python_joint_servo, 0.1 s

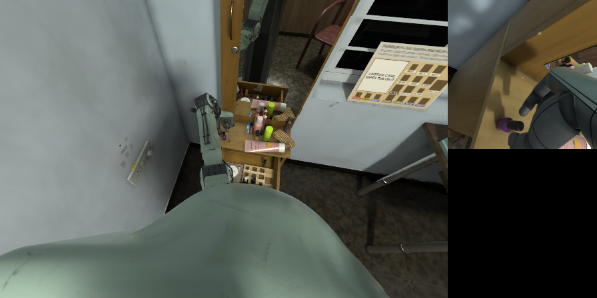R joints -24 32 68 -29 -91 35, 667 159 202, -30 -21 -93, 91 -37 -21, 18, tips 19 30 148, 20 82 150, 8 52 90, -14 48 79. Torso joints 591. Base. Camera 96 17 1005, 50 13 -86, 25 -97 0
arm.servo_j([-0.410, 0.550, 1.185, -0.499, -1.589, 0.617])
arm.gripper.move(0.018)
arm.move_thumb(0.019, 0.030, 0.148)
arm.move_index(0.020, 0.082, 0.150)
arm.move_middle(0.008, 0.052, 0.090)
arm.move_ring(-0.014, 0.048, 0.079)
torso.move(0.591)
base.move(0.000, 0.000, 0.000)

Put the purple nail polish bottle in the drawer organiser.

arm.servo_j([-0.485, 0.627, 0.988, -0.682, -1.599, 0.635])
arm.gripper.move(0.017)
arm.move_middle(0.008, 0.052, 0.089)
arm.move_ring(-0.014, 0.049, 0.079)
